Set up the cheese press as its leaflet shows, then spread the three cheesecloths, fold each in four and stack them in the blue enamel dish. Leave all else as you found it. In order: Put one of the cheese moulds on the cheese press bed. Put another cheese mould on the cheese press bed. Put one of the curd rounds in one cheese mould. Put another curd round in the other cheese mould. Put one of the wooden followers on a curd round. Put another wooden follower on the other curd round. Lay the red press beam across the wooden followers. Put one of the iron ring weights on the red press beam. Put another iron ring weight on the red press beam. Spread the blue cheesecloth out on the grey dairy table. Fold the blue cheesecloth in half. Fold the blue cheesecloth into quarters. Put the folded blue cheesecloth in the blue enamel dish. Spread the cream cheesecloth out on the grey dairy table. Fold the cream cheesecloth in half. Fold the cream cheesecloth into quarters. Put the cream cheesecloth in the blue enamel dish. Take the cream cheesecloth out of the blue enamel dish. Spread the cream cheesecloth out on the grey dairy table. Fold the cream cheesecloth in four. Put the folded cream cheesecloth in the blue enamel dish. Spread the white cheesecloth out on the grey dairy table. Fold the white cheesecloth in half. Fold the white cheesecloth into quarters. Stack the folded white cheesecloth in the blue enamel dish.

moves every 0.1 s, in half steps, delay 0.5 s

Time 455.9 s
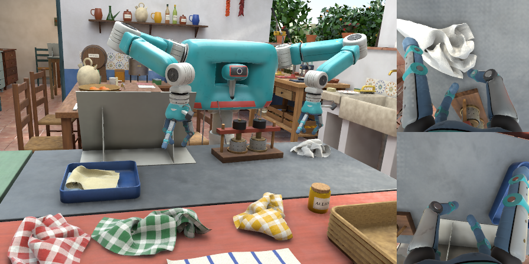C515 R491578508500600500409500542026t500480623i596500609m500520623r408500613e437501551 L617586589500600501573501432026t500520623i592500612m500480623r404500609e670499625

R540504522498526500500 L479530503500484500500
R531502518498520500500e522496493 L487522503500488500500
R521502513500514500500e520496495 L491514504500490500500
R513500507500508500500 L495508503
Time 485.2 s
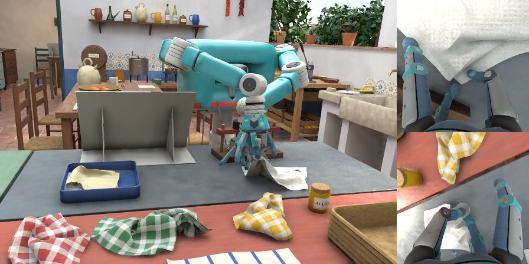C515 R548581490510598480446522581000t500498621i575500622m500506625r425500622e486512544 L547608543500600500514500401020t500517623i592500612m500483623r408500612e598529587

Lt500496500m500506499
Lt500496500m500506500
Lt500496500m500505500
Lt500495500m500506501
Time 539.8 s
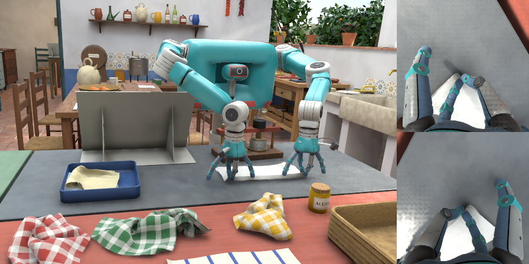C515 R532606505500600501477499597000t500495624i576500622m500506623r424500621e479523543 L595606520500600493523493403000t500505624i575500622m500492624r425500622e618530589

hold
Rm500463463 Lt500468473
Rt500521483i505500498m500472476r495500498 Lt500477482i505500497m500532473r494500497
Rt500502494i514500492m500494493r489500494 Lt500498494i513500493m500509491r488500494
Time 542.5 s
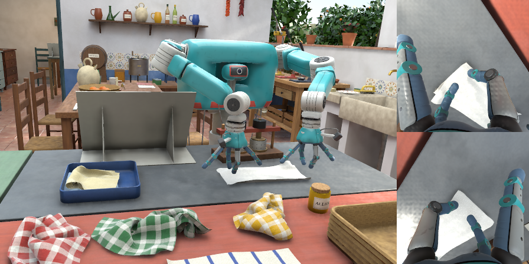C515 R532597508500600500477500597027t500480623i593500611m500520623r404500608e474515542 L597597524500600494523494403028t500521623i596500608m500479623r404500608e628522590

R497494538 L507490539
R497496536 L507492537502500500500
R498496533 L504492532504500501500
R498496526 L502494525
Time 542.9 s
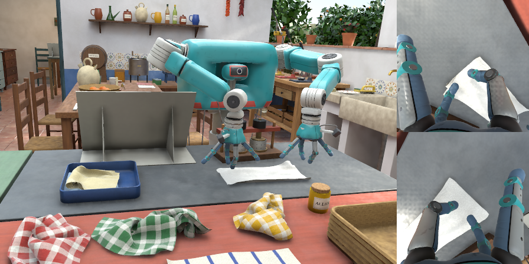C515 R531597516500600500477500597027t500480623i593500611m500520623r404500608e471512542 L599595532500600497523497403028t500521623i596500608m500479623r404500608e635519593

R497496520 L502496519
L501496511
hold
hold
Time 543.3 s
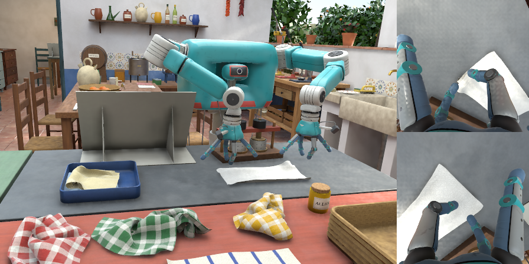C515 R531596524500600500477500597027t500480623i593500611m500520623r404500608e469510542 L600594540500600499523499403028t500521623i596500608m500479623r404500608e642516596

hold
R503500505t500505500i503500497m500496500 L503496503
R504502507m500495500 L509494506
R504504507t500505500m500495500 L513490507
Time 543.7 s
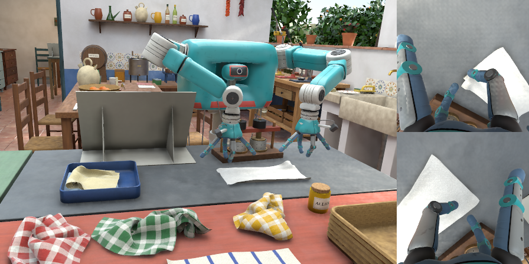C515 R531596527500600500477500597027t500480623i593500611m500520623r404500608e468509542 L601594543500600500524500403028t500521623i596500608m500479623r404500608e643516597

R506504508t500505500m500495500 L516488510
R506506508t500505500m500495500 L516486510
R506506508t500505500m500495500 L516488510
R506506508t500505500m500494500 L518488511
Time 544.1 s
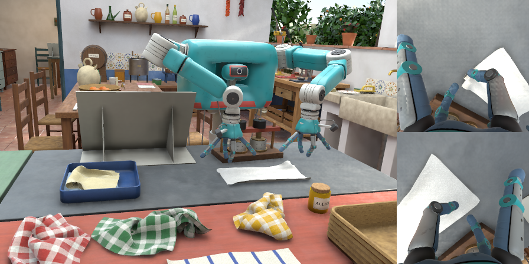C515 R531597528500600500477500597021t500483623i593500611m500518623r404500608e469510542 L602593543500600500523500403028t500521623i596500608m500479623r404500608e644515597

R506504508t500505500m500494500e508498500 L518488511
R506504508t500505500m500494500 L516488510
R508504508t500505500m500494500 L516488510
R506506508t500505497i503500497m500493496 L518488509
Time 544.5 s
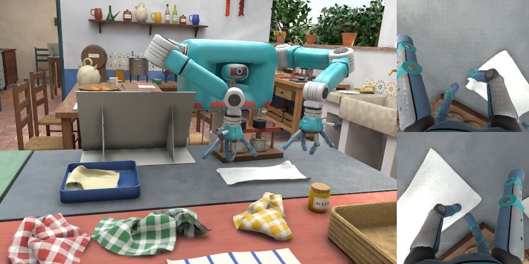C515 R533598529500600500477500597010t500489623i593500611m500512624r404500608e470511542 L605591545500600500523500403028t500521623i596500608m500479623r404500608e647514599

R506506508t500514491i501500499m500479486r503500503 L518488511
R506506508500500498500t500518488i497500502m500475481r505500504 L516488510
R506508508t500510495i492500506m500485491r505500504 L516486510
R505508505t500502499i493500505m500495498r505500504 L516488510
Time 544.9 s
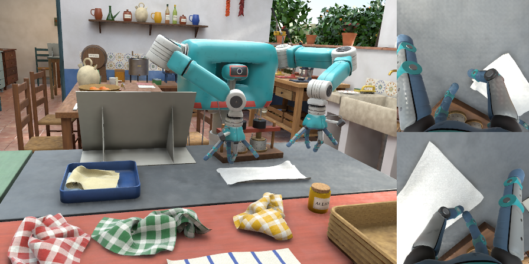C515 R534600530500600500477500597000t500494624i593500611m500507624r404500608e472511542 L609589547500600500523500403028t500521623i596500608m500479623r404500608e651512602

R503508505i499500501r505500504 L516488510
R501508502t500502498i504500497m500495497r505500504 L517488508
R500508502i506500496r505500504 L515488508
R500504502i505500496r503500502 L511492507
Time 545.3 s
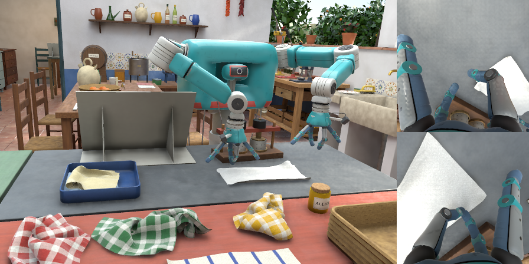C515 R536602532500600500477500597000t500497622i588500615m500504623r408500612e473513542 L613587549500600500523500403028t500521623i596500608m500479623r404500608e654511604

R500502502i504500497r500500499 L507494506
Rt500503498m500496497r497500498
Rr499500499
hold
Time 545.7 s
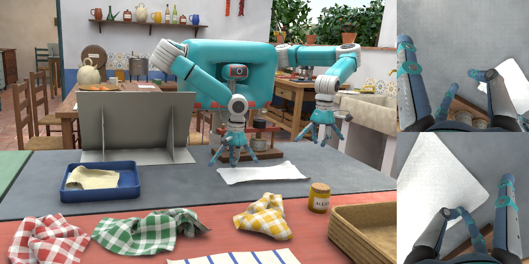C515 R536605532500600500477500597000t500495623i586500617m500505623r413500616e474514542 L616585550500600500523500403028t500521623i596500608m500479623r404500608e656509607

Ri503500498m500496498r501500500
R500498502t500502499r501500500
R500504502
R500510502
R500514502
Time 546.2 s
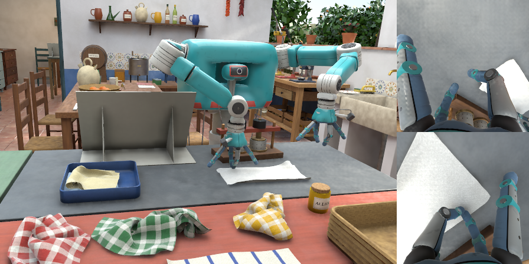C515 R536605532500600500477500597000t500495622i588500615m500505623r414500616e474515542 L617585551500600500523500403028t500521623i596500608m500479623r404500608e657509607

R500512502t500513492m500481487r499500500
R500506502t500523482i499500500m500468471r501500501
Rt500527477i497500502m500464463r504500502
Ri497500502r506500503
Ri494500504r506500503
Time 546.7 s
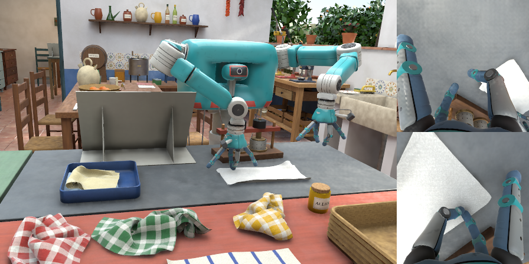C515 R536608532500600500477500597000t500495622i590500614m500505623r414500616e475516542 L617585551500600500523500403028t500521623i596500608m500479623r404500608e657509607

hold
R500500502i494500504r503500502
R504500501t500527477i495500503m500464463r503500502
R510500502r503500502
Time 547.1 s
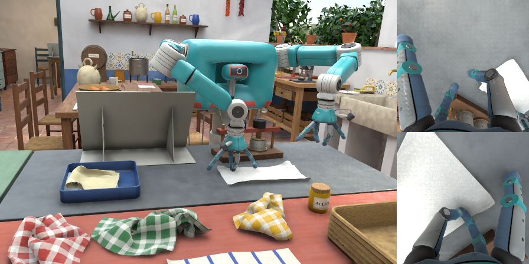C515 R536608532500600500477500597000t500497622i588500615m500504622r417500618e475517542 L617585551500600500523500403028t500521623i596500608m500479623r404500608e657509607

R516500504r504500502
R519500505
R521500505i499500501
R523500506
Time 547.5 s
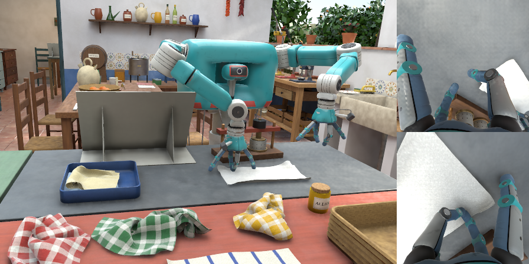C515 R537608532500600500477500597000t500497622i582500619m500504622r421500620e475517542 L617585551500600500523500403028t500521623i596500608m500479623r404500608e657509607

R524500504i499500500
R524500504i502500499
R521500505
R521500505i501500499
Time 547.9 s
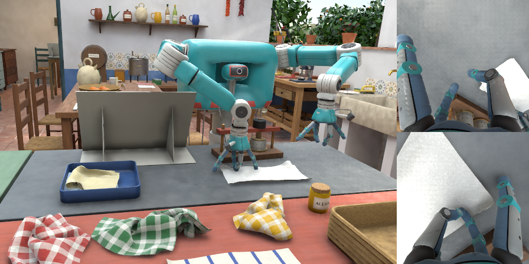C515 R540608532500600500477500597000t500497622i580500620m500504622r425500622e479518543 L617585551500600500523500403028t500521623i596500608m500479623r404500608e657509607

R519500505i502500499
R517500504
R514500503i500500499
R510500502i501500499
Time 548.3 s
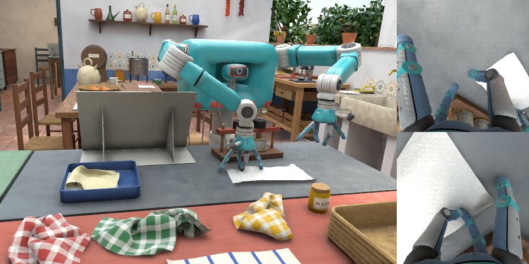C515 R545608533500600500477500597000t500497622i582500620m500504622r425500622e483519543 L617585551500600500523500403028t500521623i596500608m500479623r404500608e657509607

R506500501
R503500503i497500501
hold
Ri496500502
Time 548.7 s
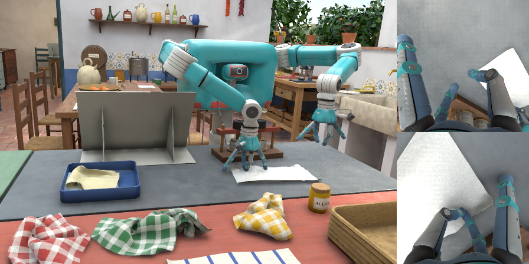C515 R549608534500600500477500597000t500497622i583500619m500504622r425500622e486520544 L617585551500600500523500403028t500521623i596500608m500479623r404500608e657509607

Rt500526478i497500502m500464464
R500496502t500518485i503500499m500472476r494500497 L497500495
R498492501t500501496i511500493m500494493r486500492 L492504490
R498486501t500488501i515500490m500511501 L488508483
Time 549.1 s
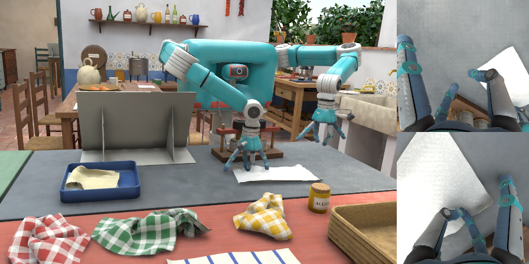C515 R550608534500600500477500597000t500497622i580500620m500504622r425500622e487520544 L617585551500600500523500403028t500521623i596500608m500479623r404500608e657509607

R497480503t500487502i513500490m500513502r486500490 L485510478
R495478503i509500493m500512503r489500492 L483512475
R493480502t500495501 L483512475
R489484501 L483512475
R484488504i501500499 L483512475
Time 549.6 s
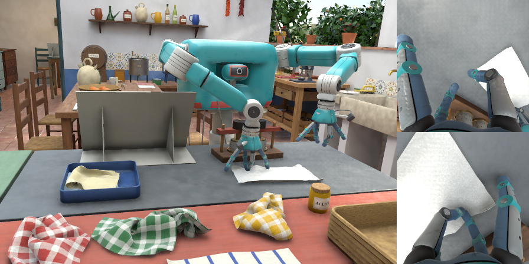C515 R549608534500600500477500597000t500495621i584500618m500504621r417500618e486519544 L616586549500600500523500403028t500521623i596500608m500479623r404500608e655510605

R483494504 L485512476
R481496503 L485510476
R482498506 L483510475500500498500
R483498504 L483512475
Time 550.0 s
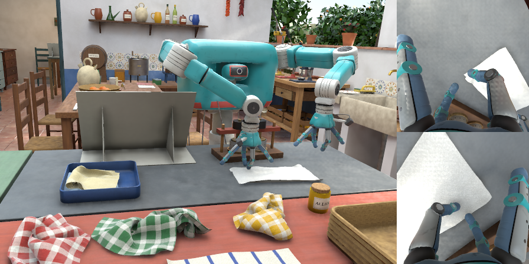C515 R548604534500600500477500597019t500483623i596500609m500516623r404500609e484516543 L613589543500600500523500403028t500521623i596500608m500479623r404500608e650513601

R481498503 L485512476
R481496503 L485512476
R482496506 L485514476
R483498504 L487516478
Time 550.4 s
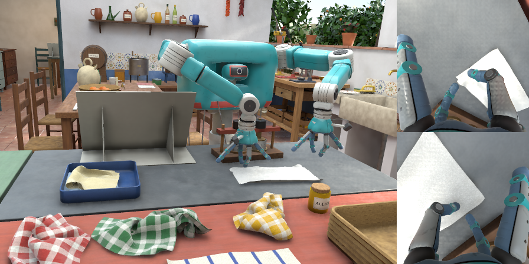C515 R545603535500600500477500597020t500483623i596500608m500516623r404500608e481515543 L610592538500600500523500403028t500521623i596500608m500479623r404500608e643517597

R484504504 L490520483
R489508503 L491526487
R493512502 L493528494
R498514501 L496530499
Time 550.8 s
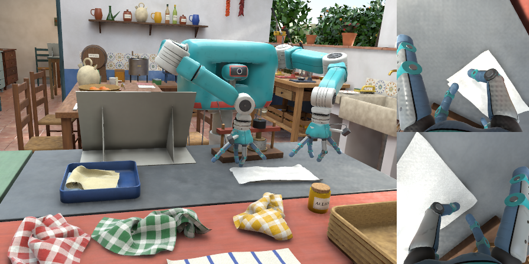C515 R541603535500600500477500597020t500483623i596500608m500516623r404500608e477514542 L606595532500600500523500403028t500521623i596500608m500479623r404500608e636521593

R500514502e510506500 L498528500
R500512502 L498524501
R500508502500500500500 L500518502
R499506504 L500512502
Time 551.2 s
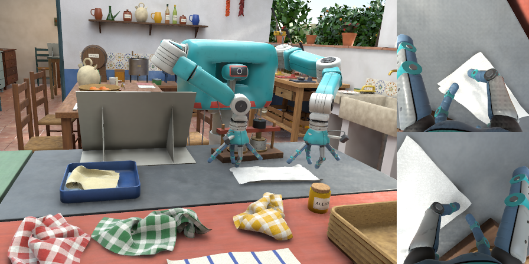C515 R538605535500600500477500597020t500483623i596500608m500516623r404500608e476515542 L604601528500600500524500403028t500521623i596500608m500480623r404500608e630525591

R499504504 L498504501
hold
hold
Rt500498501 Lt500500501
